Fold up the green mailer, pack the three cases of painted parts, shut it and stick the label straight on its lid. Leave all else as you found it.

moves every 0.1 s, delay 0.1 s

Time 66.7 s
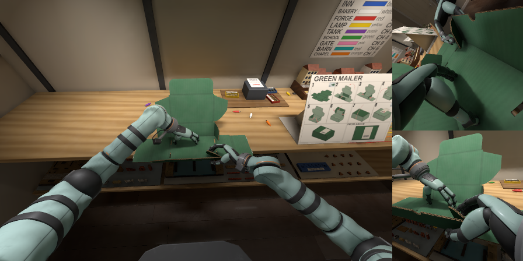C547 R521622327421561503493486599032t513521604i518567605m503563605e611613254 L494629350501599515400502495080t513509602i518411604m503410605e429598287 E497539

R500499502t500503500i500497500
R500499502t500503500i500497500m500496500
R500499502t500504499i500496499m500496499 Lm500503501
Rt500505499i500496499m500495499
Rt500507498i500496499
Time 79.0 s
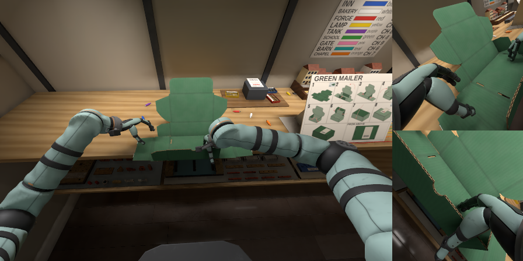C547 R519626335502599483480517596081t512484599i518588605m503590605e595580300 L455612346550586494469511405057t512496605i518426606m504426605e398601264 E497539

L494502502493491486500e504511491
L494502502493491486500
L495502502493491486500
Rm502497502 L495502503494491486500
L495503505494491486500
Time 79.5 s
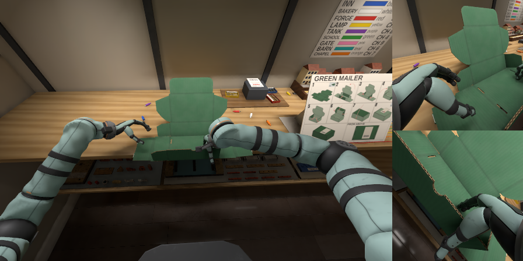C547 R519626335502599483479517596081t512484599i518588605m503590605e595580300 L452612347574567495490503401057t512496605i518426606m504426605e400606258 E497539

L497506512493493487500
L498509521493495488500
L499513533493497489500
L500517542493498491500
L503518545493499492500
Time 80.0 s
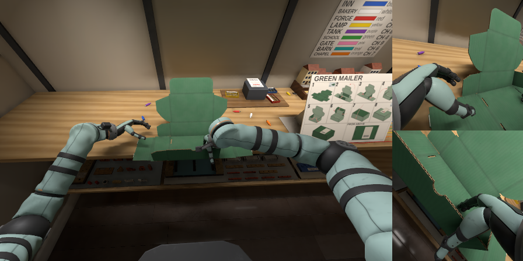C547 R519626335502599483480517596081t512484600i518588605m503590605e595580300 L451616356588548495499492400057t512496605i518426606m504426605e405607263 E497539

L506518545494500493500
R501508498m502497502 L513516538496500495500
L520513529497500498500
L526508516
L529504506500499501500
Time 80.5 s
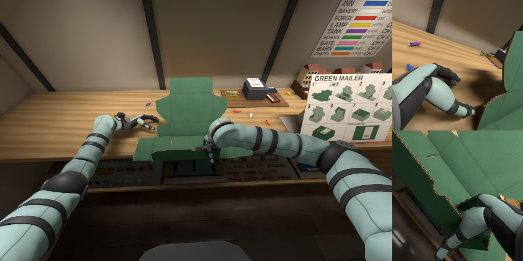C547 R519626335502599483480517596081t512484599i518588605m503590605e595580300 L456625377593535490496483402057t512496605i518426606m504426605e423596286 E497539

L519501502
Rm501496502 L507500501
hold
L500499500
hold
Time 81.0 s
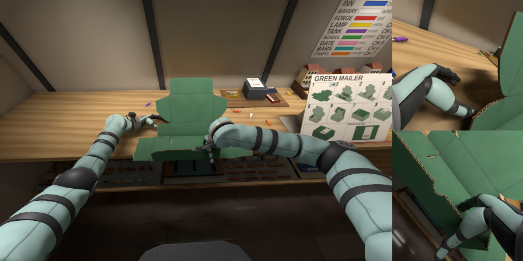C547 R519626335502599483479517596081t512484599i518588605m503590605e595580300 L464626378593536491497482402057t512496605i518426606m504426605e427597287 E497539

L500499499
L499496493
L499493485500500499500
L499491481
L499491480501499499500t500500499
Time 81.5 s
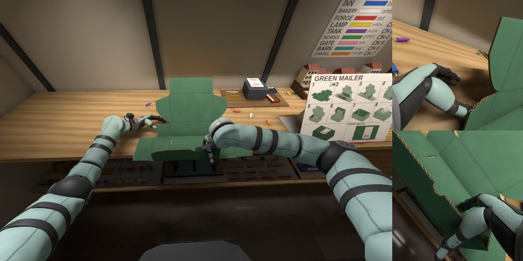C547 R519626335502599483479517596081t512484599i518588605m503590605e595580300 L463624374593535492498483402057t512496605i518426606m504426605e423601283 E497539

L505491479501497498500
L512491478501496496500
L518493482502495496500t501503500
L522495489502495497500
L523496496t502504500
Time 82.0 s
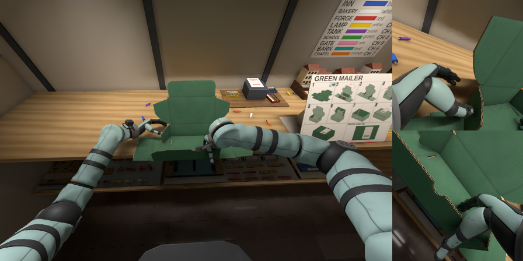C547 R519626335502599483479517596081t512484599i518588605m503590605e596580300 L469620364595532500505486401055t511494604i518426606m504426605e417611270 E497539

L523498502
L522500506t502502500
Rm502495501 L520501507t501498500m500502500
L516502506t500494500i500505499m500505500
L512503505t500498500i500508499
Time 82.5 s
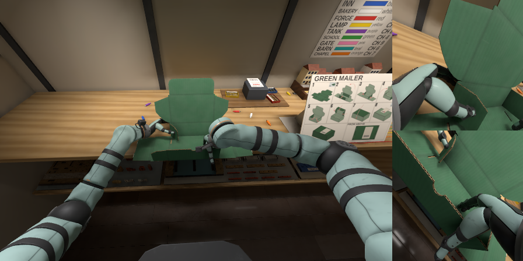C547 R519626335502599483479517596081t512484599i518588605m503590605e595580300 L480620366595530501505486401058t513497604i518426606m504426605e422612271 E497539

L509503504i500503500m500505500
Rm502495502 L508502504i500506500m500507500
L505501502i500509500m500511500
Li500512500m500512500
Rm502495503 L501499499t500491500i500501499m500499499
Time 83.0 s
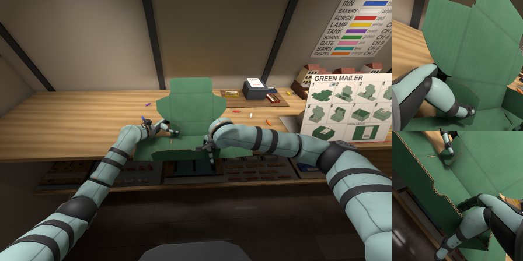C547 R519626335502599483479517596081t512484599i518588605m504590604e595580300 L484621367595531501505486401043t513495604i518439605m504440605e426612273 E497539

L501499498
Lt500487499i500500499m500498499
L500499499t500490500i500503500m500502500
L500499499
Rm502495502 L501500498t500495500i500503500m500503500
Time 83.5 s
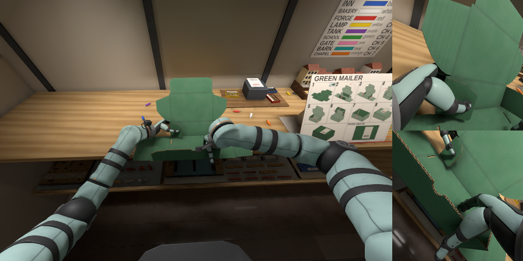C547 R519626335502599483479517596081t512484599i518588605m504590605e595580300 L484621366595530501506486401032t513485604i518440605m504438605e425612272 E497539

Lt500495499i500503500m500503500
L500499499t500495499i500503500m500504500
Rm501494502 L500499499i500503500
L501499499t500496500i500504500m500503500
L501499499t500495499i500505499m500503499
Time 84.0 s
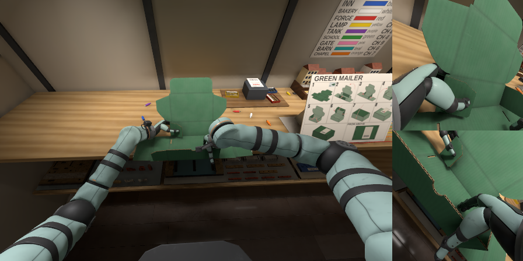C547 R519626335502599483479517596081t512484599i518588605m504590605e595580300 L484621365595531501506486401023t513480604i518444605m504443605e425613271 E497539

Lt500493499i500506499m500503500
Lt500492499i500507499m500504500
Lt501492499i499507499m500503500
Lt501493498i499507498m500504499
L496498498t500498499i500503499m500501500
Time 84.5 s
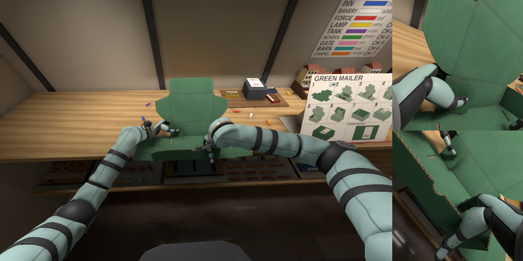C547 R519626335502599483479517596081t512484599i518588605m503590605e595580300 L484621365595531501506486401012t513473603i518449605m504448604e425613271 E497539

L487496493t500503500i501498500m500498500
L480496492t499503501m500498501
Rt499502500 L476498496t500503501i500498500m500497500
L473499502m500499500
Rt499502501 L468500505t500501500m500499500
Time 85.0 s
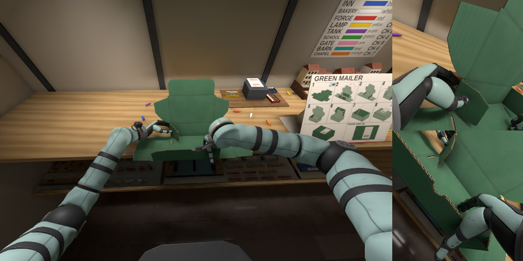C547 R519626335502599483479517596081t512483599i518588605m503590605e595580300 L473620363595531501506486401016t513475603i518446605m504446604e418612268 E497539

L468500497502500503500t500507500i500493500m500493500
L474500477505500508500t500514501i500486501m500486501
L480500461506501512500t500519501i500481501m500484501e476509463
L484499455507501513500m500486501
L487499455506500512500m500491500
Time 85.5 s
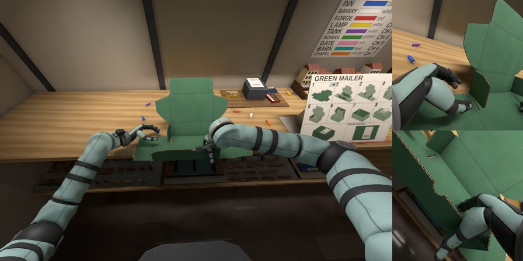C547 R519626335502599483479517596081t512484599i518588605m503590605e596580300 L460620352590543504507494400045t513489604i518431606m504432605e410614258 E497539

L491500454505499511500i500497500
L495500453504499511500
L497500453503498510500i500499500e490503455
L500500454503497509500e497505456
Rm502494503 L505501457502498508500e501504459
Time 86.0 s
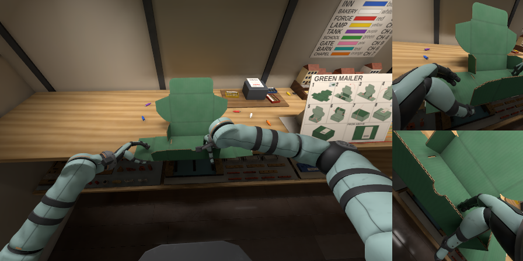C547 R519626335502599483479517596081t512484600i518588605m503590605e596580300 L456621327579560512511505401057t513495604i518426606m504426605e400616234 E497539

L511502464501498506500
L517502473501499504500
L522502484
Rm502493502 L526502495
R501508498495500500500 L523501501
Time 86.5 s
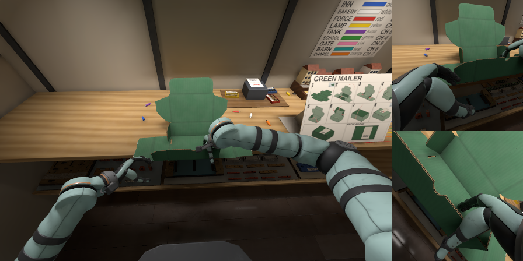C547 R519626336502599484479516596081t512484600i518588605m503590606e595580300 L464623312573567516514508401057t513495604i518426606m504426605e405619219 E497539

L513500502
hold
hold
hold
Rm501493501 L498499511499500500500
L497499521499500499500
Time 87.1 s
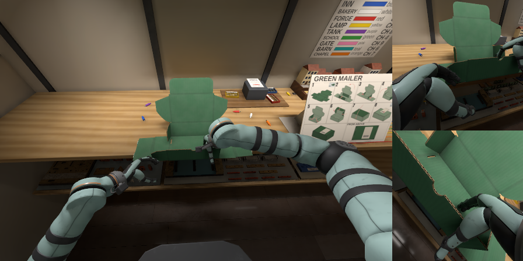C547 R519626335502599484480516597081t512484600i518588605m504590605e595580300 L468623312573566515513508401057t513495604i518426606m504426605e409622220 E497539

L497498524499501499500
L498498524498501499500
L503498525497502497500
L509499525496503496500
Rm501493503 L516499520496504497500
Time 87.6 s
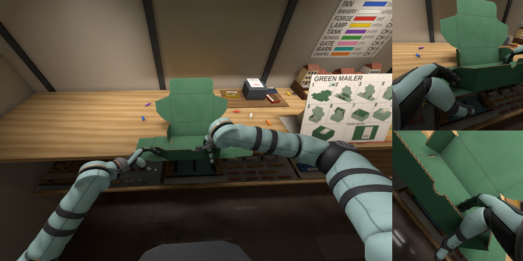C547 R519626335502599483480517596081t512484599i518588605m504590604e595580300 L468623325576565511511504401056t513495604i518428606m504426605e407620234 E497539

L521498513497504498500i500497500e512502522
L522497506500502498500i500497500
Rm502493503 L522498501i501496499
Rt500502501 L522499497501500500500
L521499495t500497500i501501500m500503500
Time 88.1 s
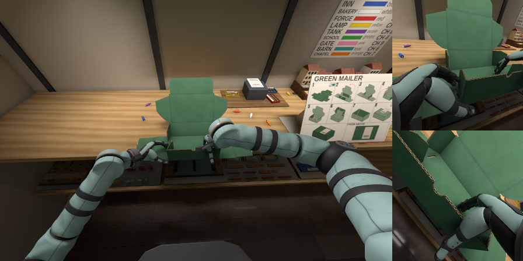C547 R519626335502599483480517596081t512484599i518588605m504590605e595580300 L479622330579561505506500400057t513495604i517425605m504426605e414622243 E497539

L516499495t500494500m500505500
Rt500502500 L511499496
L510500496t500495500m500505500
Rm501493502 L509500497499500500500t500493500i500501500m500507500
Rt500502501 Lt499489500m500512500
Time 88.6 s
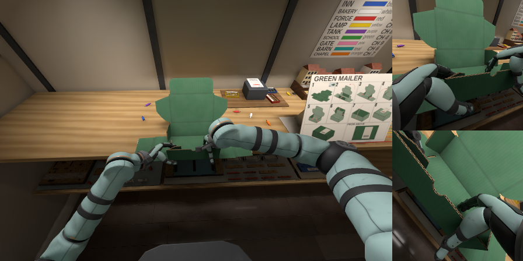C547 R519626335502599484480516597081t512484599i518588605m504590605e595580300 L486622328579562505506501400049t513490604i518426605m504431605e418624243 E497539

Rm501492502 L502499501t499489500m500499500
L501499502t500499500i500503500m500499500
R501508498 Lt501493498i499510500m500501499
L500499502t502483495i499517499m500508498
Lt503475491i499520497m500511497
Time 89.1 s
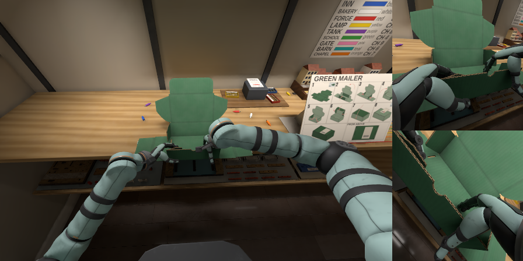C547 R519626335501599484479516596081t512484599i518588605m504590605e595580300 L487622328579561505506500400033t513479604i518432605m504435605e419624244 E497539

L500500502
L500500502t502482492i500517495m500512497
Rm501492502 L500499502t501489496i500511497m500510499
L500499503
L501499503t500491497i500508498m500505500
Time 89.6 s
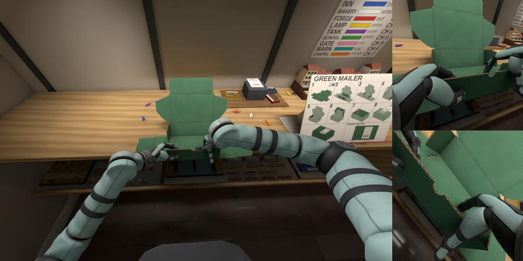C547 R519626335502599484479516596081t513484599i518588605m504590605e595580300 L487623329579562505506500400003t515463600i517447603m503448603e419624245 E497539

L501500503t499495499i500503499m500502500
Lt499499500i500499500m500500501
Rt499502501m501492502 Lt499501501i500497501m500499501
Lt499503501i500496501
Lt499504501m500498500
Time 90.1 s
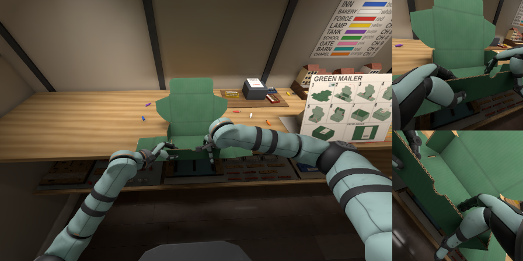C547 R519626336502599483479517596081t513484599i518588605m504590605e595580300 L487622330579562505506500400006t514467602i517447604m503449604e419624245 E497539

Rt499502500 Lt499502501i500499500m500501500
L496499502m500501500
L487499506t500498500i500501500m500501500
L479499507499500500500t501500499i500499500m500499500
Rm500491502 L476500502t500499499i500498500m500497500
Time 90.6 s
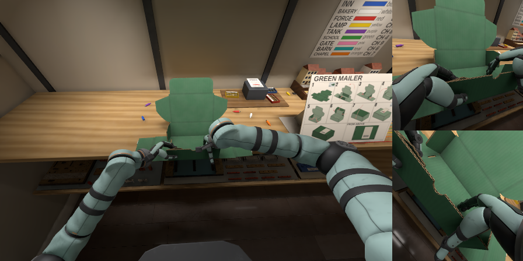C547 R519626335501599484479516596081t512484599i518588605m504591605e595580300 L484623331579561505506500400013t513472604i517444604m503448605e417623246 E497539

L473499497t500496498i500500499m500499500
Rm501490502 L468499493t500497499i500499500m500499500
L471498492501502503500t500504500i500495501m500494500e479492487
L481496495504505509500t499514501i500488501m500488500
L490494499507507513500t499521502i500483501m500485501
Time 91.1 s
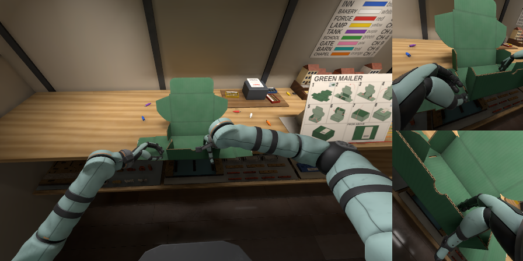C547 R519626335502599484479516596081t512484599i518588605m503591605e596580300 L469622329578563504505500400015t514471603i517442604m503445605e406619240 E497539

L494494501507508514500t499523501i500480500m500483500
Rm501489503 L494494500507508514500i500487500m500487500
L493494499507508515500t500510500i500495500m500491500
L493494500507508515500i500501500
L494495500507508514500
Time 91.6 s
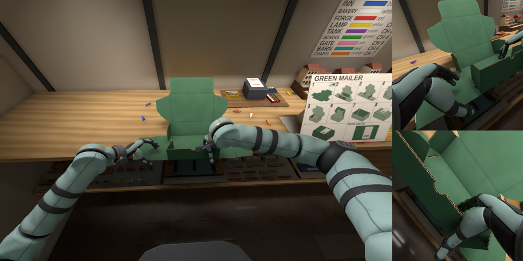C547 R519626335502599484479516596081t512484599i518588605m503591605e596580300 L463620328559581504489513401062t513497604i517421605m503424605e399612244 E497539

L494494499508508514500
L494494499508508514500
L494494499507508514500
Rm501488503 L494494499507508514500e494491505
L493495499507508515500e495492504
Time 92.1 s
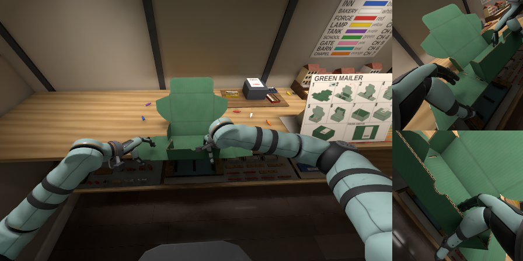C547 R519626335502599484479516596081t512484599i518588605m503591605e596580300 L459618328536593509470521407064t513499605i517422605m503422606e394606247 E497539

L493495499507507515500
L494495499507507514500
L494495500507508514500
L494496499507508514500
Rm501488502 L494497498507509514500
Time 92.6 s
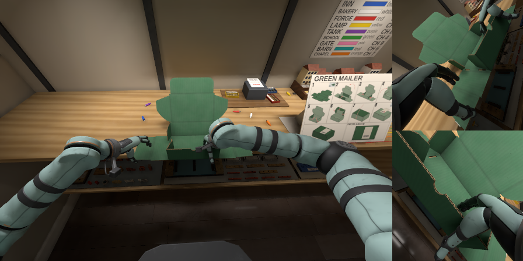C547 R519626335502599484479516597081t512484599i518588605m503590605e596580300 L454616327511598519451522416064t513499605i517422605m503422606e391602249 E497539

L494498498507509513500
Rm502487502 L494500497508510512500
L493502496508511512500
L493503495507511511500
L494503495508512511500
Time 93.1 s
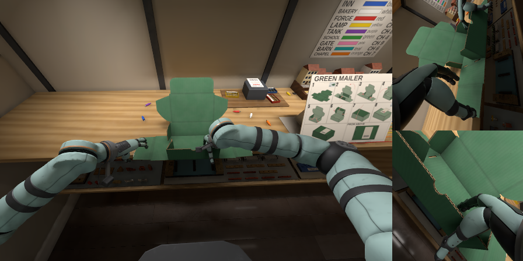C547 R519626335502599484479516597081t512484599i518588605m503590605e596580300 L449616326491593534429518432064t513499605i517422605m503422606e386597245 E497539

L494504494508512511500
L493504494507511511500
L493504495507511511500
L493504495508512511500e494495488
L493504495508512511500
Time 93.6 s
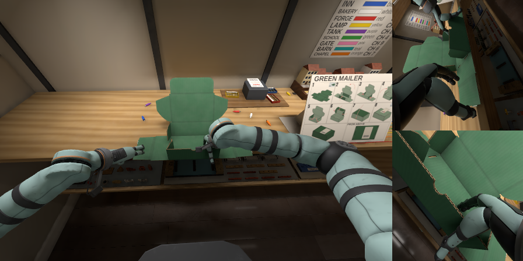C547 R519626335502599484480516597081t512484599i518588605m503590605e596580300 L445618323482585549414511449064t513499605i517422605m503422606e383594240 E497539

L493504495507512511500
Rm501486502 L493504495507512511500
L493505495508511511500
L493505495508511511500
L494508495508511511500t500501500
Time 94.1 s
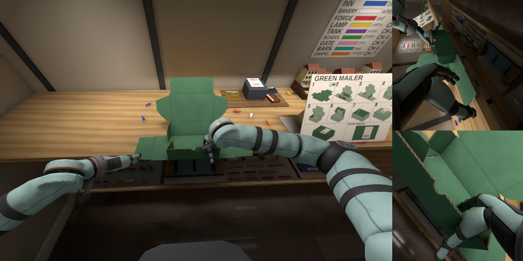C547 R519626335502599484480516597081t512484599i518588605m503590605e596580300 L441620321479572566404498471064t513499605i517422605m503422606e379589234 E497539

L494511495508510512500
L494515495508510512500
L496520494508509512500
L496522495509508513500
L496523495510508513500
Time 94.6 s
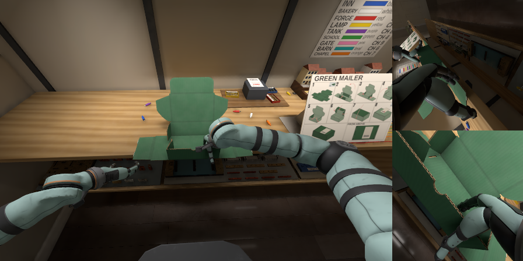C547 R519626335502599484479516596081t512484599i518588605m503590605e596580300 L437627318478556580403479488065t513500605i517422605m503422606e378587228 E497539

L497518496508507510500
L499509497503503505500
hold
L501499500500500500500
hold
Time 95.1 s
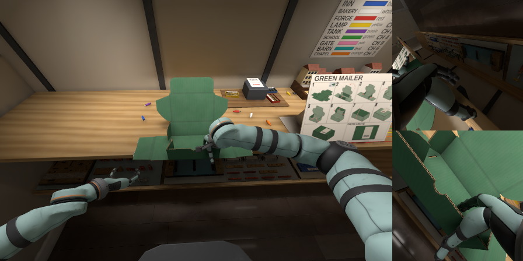C547 R519626335502599484479516596081t512484599i518588605m503590605e596580300 L435635317479544587406466494065t513500605i517422605m503422606e379590224 E497539

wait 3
L502498501
hold
Rm502487503
hold
hold
R501502497 L501499500
R501497496
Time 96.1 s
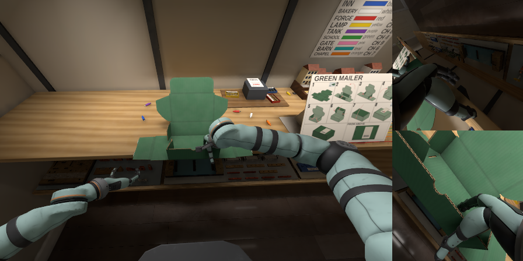C547 R519626335502599483480517596081t512484599i518588605m504587606e596580300 L436634317479544587406466494065t513500605i517422605m503422606e379591224 E497539

R502492494t499502501
R502488492m500496500
R501490494t501502503m499507499
Rt501503503m498511497
Rm498510498
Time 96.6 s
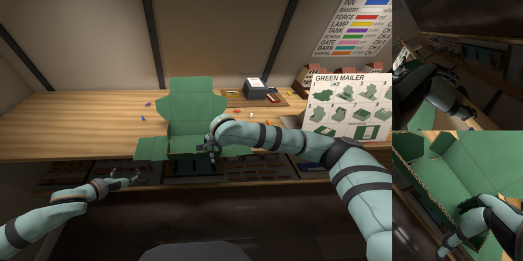C547 R519622332502598480479520596081t512488602i518588605m504583607e596577300 L436634316479544587406466494065t513500605i517422605m503422606e379590223 E497539

Rm499506498
hold
hold
R501501501
R501506506
